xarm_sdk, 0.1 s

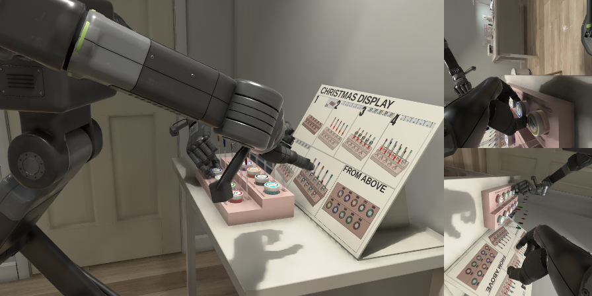R 533 -216 177, 71 50 -50, -57 82 1, 25, tips 15 19 125, 15 74 126, 6 44 74, -10 41 66, -21 39 60. L 343 98 47, 62 -18 -76, 28 96 0, 17, tips 15 -24 124, 15 -68 125, 7 -45 62, -10 -43 56, -22 -42 51. Base. Camera 488 -840 367, -13 96 -26, 99 13 0
right.set_servo_cartesian([533.2, -215.9, 177.0, 179.4, 60.2, -145.7])
right.set_gripper_position(220)
right.move_thumb(14.8, 19.1, 124.6)
right.move_index(15.0, 74.4, 125.6)
right.move_middle(6.3, 43.6, 73.8)
right.move_ring(-9.6, 40.6, 66.3)
right.move_little(-21.2, 38.6, 59.6)
left.set_servo_cartesian([342.9, 98.3, 46.5, 179.7, 40.1, 163.5])
left.set_gripper_position(153)
left.move_thumb(15.3, -24.2, 124.1)
left.move_index(15.5, -67.9, 125.0)
left.move_middle(6.8, -45.0, 62.5)
left.move_ring(-10.4, -42.9, 55.6)
left.move_little(-22.1, -42.2, 50.5)
base.move(0.0, 0.0, 0.0)

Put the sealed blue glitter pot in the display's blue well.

right.set_servo_cartesian([533.3, -216.0, 176.9, 179.4, 60.2, -145.6])
right.set_gripper_position(219)
right.move_thumb(14.9, 19.2, 124.6)
right.move_middle(6.3, 43.7, 73.1)
right.move_ring(-9.6, 40.6, 66.5)
right.move_little(-20.6, 38.7, 58.8)
left.set_servo_cartesian([342.9, 98.3, 46.6, 179.7, 40.1, 163.5])
left.set_gripper_position(26)
left.move_thumb(15.3, -25.7, 123.6)
left.move_index(15.5, -66.4, 124.5)
left.move_middle(6.8, -44.3, 63.0)
left.move_ring(-10.6, -43.2, 55.5)
left.move_little(-21.5, -41.3, 50.9)
base.move(0.1, 0.0, 0.0)
